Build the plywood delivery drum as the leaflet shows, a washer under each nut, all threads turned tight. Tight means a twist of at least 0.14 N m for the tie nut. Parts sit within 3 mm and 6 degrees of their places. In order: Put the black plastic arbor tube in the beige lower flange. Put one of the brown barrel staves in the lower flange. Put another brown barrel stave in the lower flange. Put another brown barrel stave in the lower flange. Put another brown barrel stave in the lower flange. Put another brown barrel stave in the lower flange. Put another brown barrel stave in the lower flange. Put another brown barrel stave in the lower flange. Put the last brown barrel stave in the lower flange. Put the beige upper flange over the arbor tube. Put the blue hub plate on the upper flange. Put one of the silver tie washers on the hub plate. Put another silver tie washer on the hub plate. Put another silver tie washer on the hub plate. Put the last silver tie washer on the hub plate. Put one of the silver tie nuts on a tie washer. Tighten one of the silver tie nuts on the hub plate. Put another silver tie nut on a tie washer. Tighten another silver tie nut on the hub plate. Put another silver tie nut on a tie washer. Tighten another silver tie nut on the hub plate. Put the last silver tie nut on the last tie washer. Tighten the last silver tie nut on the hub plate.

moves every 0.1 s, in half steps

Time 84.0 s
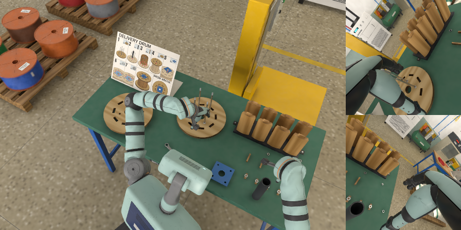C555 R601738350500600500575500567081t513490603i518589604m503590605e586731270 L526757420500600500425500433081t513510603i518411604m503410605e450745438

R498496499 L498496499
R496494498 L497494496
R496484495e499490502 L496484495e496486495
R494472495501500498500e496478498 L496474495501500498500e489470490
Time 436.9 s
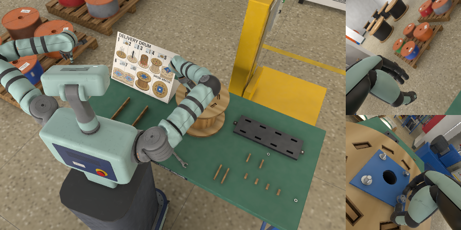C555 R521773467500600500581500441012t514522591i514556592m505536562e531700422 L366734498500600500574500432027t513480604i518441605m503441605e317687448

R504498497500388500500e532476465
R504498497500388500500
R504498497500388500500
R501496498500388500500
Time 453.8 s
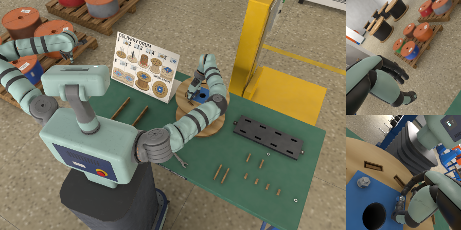C555 R521773467500600500427500432008t515525590i516553592m506537555e540721414 L366734498500600500574500432027t513480604i518441605m503441605e317687448

Ri499498500m499499509
Rt500504500i499495500
R499498497500502500500t500504500i500495500
Rt500499500i500495500
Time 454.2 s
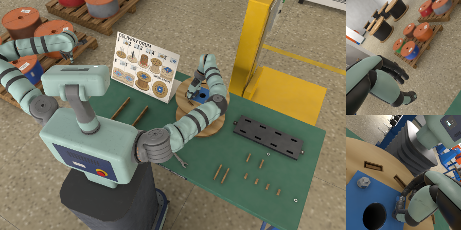C555 R521773468500600500426500433004t515527591i515550592m505536562e540721414 L366734498500600500574500432027t513480604i518441605m503441605e317687448

R499498497500504500500t500501499i500497499
R499498497500522500500t501511494i502489493m500500498
R499498497500540500500t502519489i504483487m500500497e515530474
R502498496500550500500t503522487i505481485
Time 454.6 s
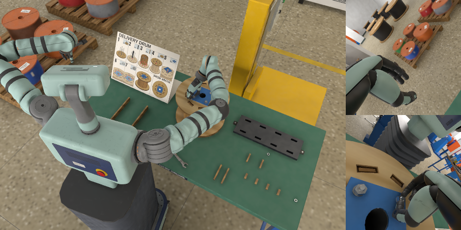C555 R521773468500600500414500450003t514527590i515548592m505536560e542724411 L366734498500600500573500432027t513480604i518441605m503441605e317687448

R502496496502554501500t503523486i505480485m500500497
R502498496502554501500
R502498496500554500500i505479484m500500497
R500498496500554500500
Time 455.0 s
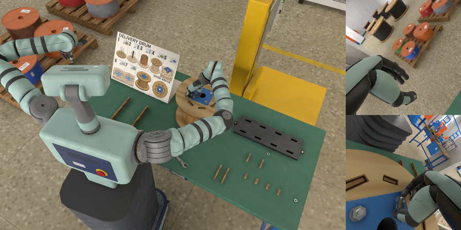C555 R521773468501600500401501489002t514528591i515549592m505536557e547731402 L366734498500600500574500432027t513480604i518441605m503441605e317687447

R500498496502554501500
R500498496502544501500t504522485m501500498
R500498496500534500500
R500498496500528500500e501522480
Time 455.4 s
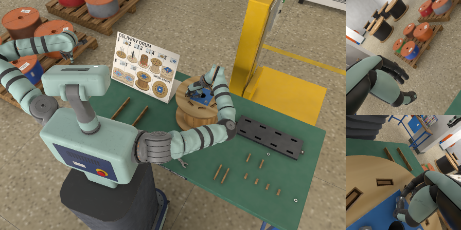C555 R521773468501600500402501520002t514528591i515549592m506536555e549736395 L366734498500600500574500432027t513480604i518441605m503441605e317687447

R500498496500526500500i505479483m500501498
R500498496500528500500
R500498496502528501500
R500498496502526501500
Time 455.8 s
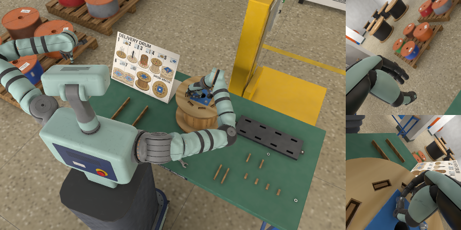C555 R521773468500600500408500540003t514528591i515549592m506537553e550740390 L366734498500600500574500432027t513480604i518441605m503441605e317687448

R500498496500526500500
R500498496500528500500
R500498496500528500500
R500498496500528500500
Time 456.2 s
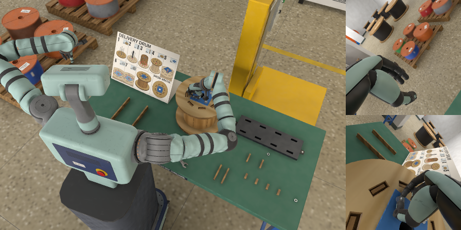C555 R521773468500600500419500558003t514528591i515549593m506537553e550743386 L366734498500600500574500432027t513480604i518441605m503441605e317687448

R500498496500528500500
R500498496500526500500
R498498495500526500500
R498498495500528500500
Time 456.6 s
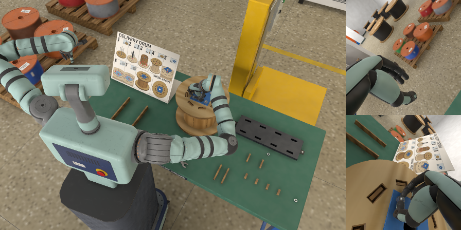C555 R522773468500600500432500574003t513528591i515549593m506537553e550745383 L366734498500600500574500432027t513480604i518441605m503441605e317687448

R500498496500528500500
R500498496500524500500
R498498495501522498500
R500498496500522500500
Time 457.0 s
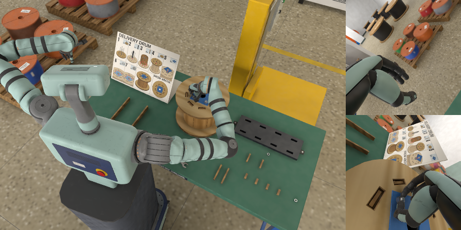C555 R522773468500600500447500585003t513528591i515549593m506537553e550746380 L366734498500600500574500432027t513480604i518441605m503441605e317687448

R500498496500522500500
R500498496500520500500
R500498496500520500500
R500500496500514500500
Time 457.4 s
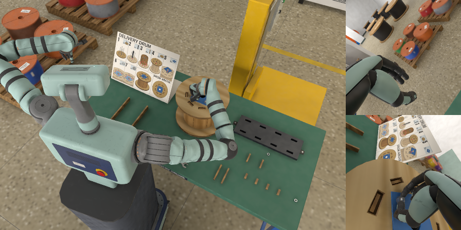C555 R522773468500600500460500592003t512528591i515549593m506537553e550748379 L366734498500600500574500432027t513480604i518441605m503441605e317687448

hold
hold
R500500496500508500500
R500498496500514500500t507522485
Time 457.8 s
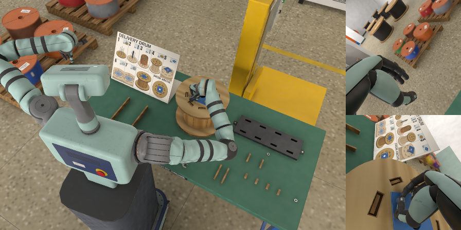C555 R522773468500600500464499593003t512528591i515549593m506537553e550748378 L366734498500600500574500432027t513480604i518441605m503441605e317687448

R500498496501516498500
R500498496501516498500
R500500496500516500500
R500498496500514500500
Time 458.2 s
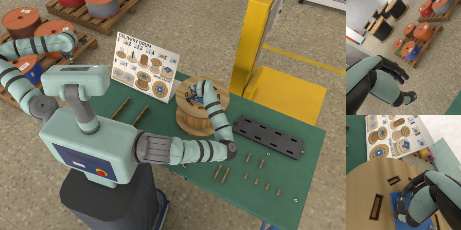C555 R522773468500600501475499597003t512528591i516549593m506537553e550749378 L366734498500600500574500432027t513480604i518441605m503441605e317687448

R500498496500510500500
hold
hold
hold
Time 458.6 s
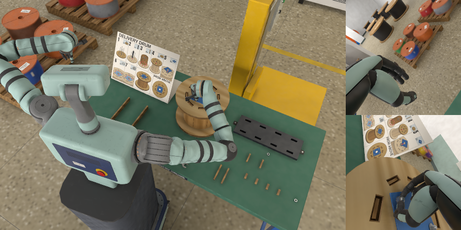C555 R522773468500600501478499598003t513528591i516549593m506537553e550749378 L366734498500600500574500432027t513480604i518441605m503441605e317687448

hold
R500498496498498499500t504513492i502486491
R499498497498490499500t500501499i500498499
R499498497498460499500t499499500i499501500
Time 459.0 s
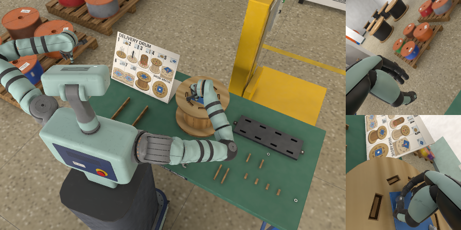C555 R522773468500600500470500595003t514528591i516549593m506537553e550748378 L366734498500600500573500432027t513480604i518441605m503441605e317687448

R497498496500430500500t499498500i499502500
R498500499500418500500t500497500i500502500
R500500500500414500500t500497500i500502500
R498498499500414500500t500495500i499506499m500499503
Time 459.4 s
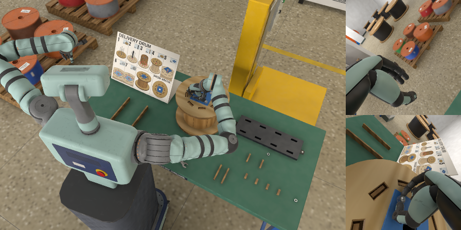C555 R522773468500600500420500560008t513525591i515552593m506537553e551743384 L366734498500600500574500432027t513480604i518441605m503441605e317687448

R498496499500414500500t501497500m500499506
R499496497500414500500t501500500i499505499m500499506e487464565
R497496496500422500500t501502500i500499499m500500507
R496496498500454500500t501504499i501494498m500500504
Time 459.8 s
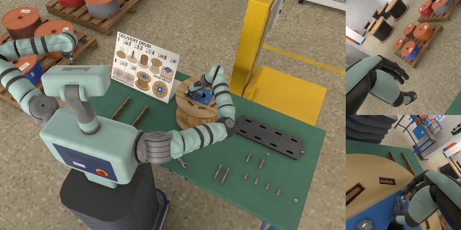C555 R521773468499600500400499505010t514524591i514556591m506536561e549735397 L366734498500600500573500432027t513480604i518441605m503441605e317687448

Rt500502500i500498500
R499496497501500498500t500504500i500496500
R500498496501504498500t500502500i500496501
Rt500502500
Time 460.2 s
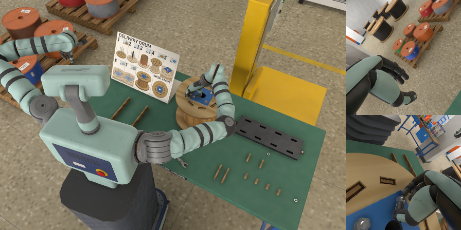C555 R521773468500600500400500504004t514527591i515551592m506536562e548734398 L366734498500600500574500432027t513480604i518441605m503441605e317687447

R501498498500504500500t500497500i500495500
R500498500500510500500t501501499i501496498
R498498499500516500500t502511494i503489493m500500498
R501498498500518500500t503520489i504483487m500500497
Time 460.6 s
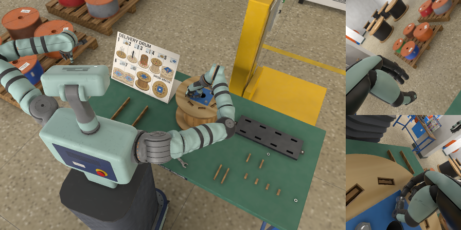C555 R521773468500600500401500512003t515527590i518548591m506536561e549735396 L366734498500600500574500432027t513480604i518441605m503441605e317687448

R502496496500518500500t503521487i503482486
R502496496500520500500t503522486i501480485m500500497
R501496498500520500500m500500497
R503498499500520500500
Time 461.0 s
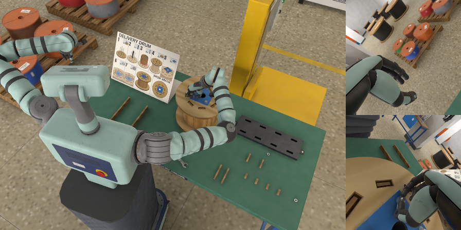C555 R521773468500600500404500527002t512528591i516549592m506536557e550737393 L366734498500600500574500432027t513480604i518441605m503441605e317687448

R503498499500520500500i504479484m500500497
R502498501502520501500
R502498501502520501500
R503498499500520500500t507522485m500501498
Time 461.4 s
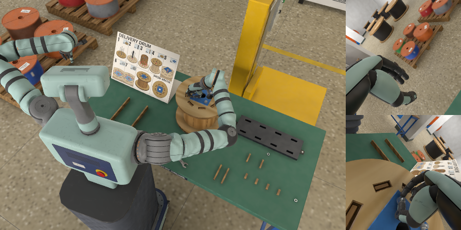C555 R521773468500600500409500541002t511528591i516549592m506536555e550739390 L366734498500600500574500432027t513480604i518441605m503441605e317687448

R502498501500520500500
R502500501500520500500
R504500500500520500500
hold
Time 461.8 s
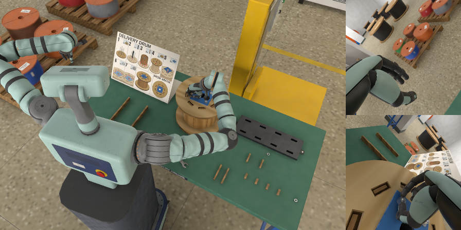C555 R521773467500600500415500552003t509528591i516549592m506537553e551741387 L366734498500600500574500432027t513480604i518441605m503441605e317687448

hold
R504500502t510522484m500501499
hold
R501498498500500500500
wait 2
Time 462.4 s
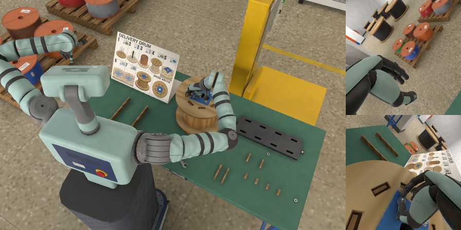C555 R521773468500600500415500552003t509528591i516549592m506538552e551741387 L366734498500600500574500432027t513480604i518441605m503441605e317687448

hold
R499496497500500500500t511522484
hold
hold
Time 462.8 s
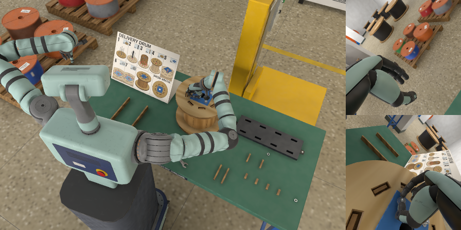C555 R521773468500600499414500552003t511528591i516549593m506538552e551741387 L366734498500600500574500432027t513480604i518441605m503441605e317687448

hold
Rt510522485
R501498498t505512494i501489494
R503500499501504498500t499500500i500499500
Rt498499500i500501500
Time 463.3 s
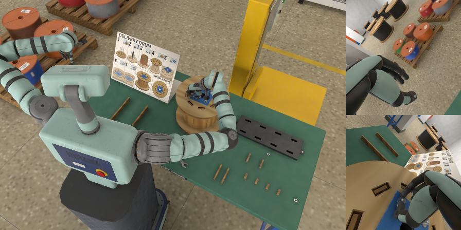C555 R521773467500600500415500552004t512527591i515549593m506538552e551741387 L366734498500600500574500432027t513480604i518441605m503441605e317687448

R504500502502504501500t499498500i501502500
Rt499497500i500503500
R501498498500500500500t499496500i500504500
Rt501496500i499507499m500499504
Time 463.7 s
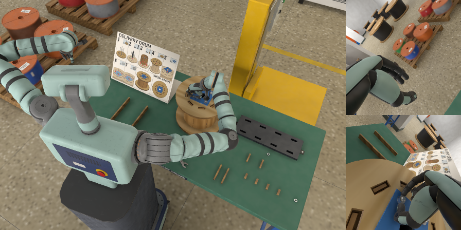C555 R522773468500600500416500554008t510524591i515552593m506538552e551741387 L367734498500600500573500432027t513480604i518441605m503441605e317687448

Rt503498500m500498506
Ri499502499m500499507
Rm500500506
R500498500t502500500
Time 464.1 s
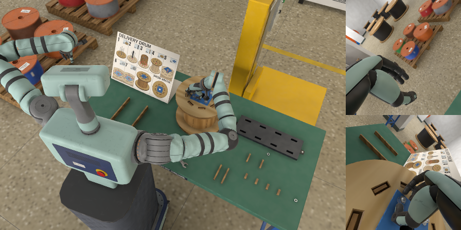C555 R521773468500600500416500554012t513522591i514557592m506537560e551741386 L366734498500600500574500432027t513480604i518441605m503441605e317687448

hold
Rm499500501
hold
R501486494
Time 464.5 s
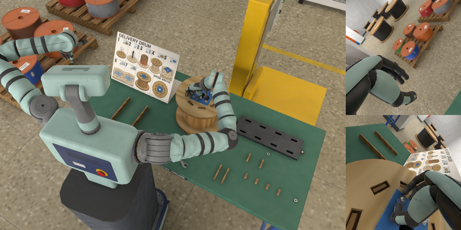C555 R522773468500600500416500554012t514522591i514556592m505537562e551741387 L366734498500600500574500432027t513480604i518441605m503441605e317687448

R505470489m500500501
R514466478500490500500
R522474466500472500500
R535484450500456500500
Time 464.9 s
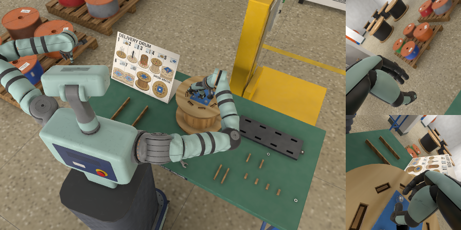C555 R525768464501600500411500545012t515523591i514556592m505537562e553737384 L366734498500600500574500432027t513480604i518441605m503441605e317687448

R547490434500446500500
R559494420498436499500
R568494407498426499500
R572494400498422499500
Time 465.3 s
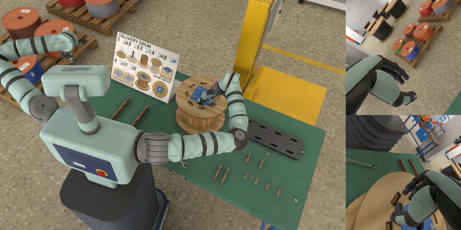C555 R537767447501600501400501498012t515523591i514556592m505537562e557726378 L367734498500600500574500432027t513480604i518441605m503441605e317687448

R572494400498422499500
R571492401496420500500
R571492401496420498500
R572494400496422498500
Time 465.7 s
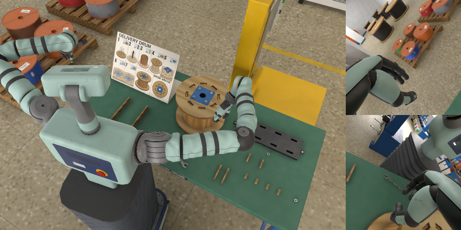C555 R553766425500600502419501442012t515523591i514556592m505537562e559712370 L367734498500600500574500432027t513480604i518441605m503441605e317687448

R572494400496420498500
R572492400498420499500
R573494398498420499500
R573494398497420496500
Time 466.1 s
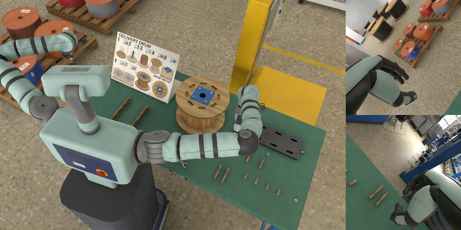C555 R569765403499600502466501406012t515523591i514556592m505537562e557701359 L367734498500600500574500432027t513480604i518441605m503441605e317687448

R570494399497420496500
R570494399496422498500
R572492400499422497500
R573492401499420497500
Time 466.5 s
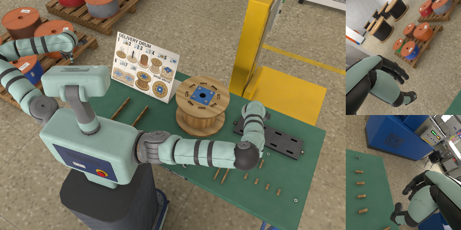C555 R585764381500600501525501403012t515523591i514556592m505537563e551692342 L367734498500600500574500432027t513480604i518441605m503441605e317687448

R571492401499420497500
R562492410499428497500
R554492422499438497500
R543494439501452498500
